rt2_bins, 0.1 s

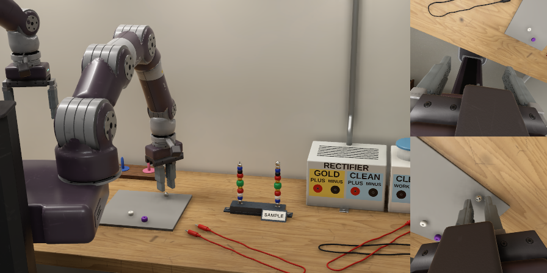R 515 -303 44, 0 0 -100, 59 -81 0, 22. L 350 -3 316, 0 0 -100, 0 -100 0, 94. Base. Camera -1230 -461 823, 94 2 -34, 1 -100 -3

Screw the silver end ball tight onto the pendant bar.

0 128 128 123 128 128 128 194 128 128 128 128 128 128 0 128 128 128
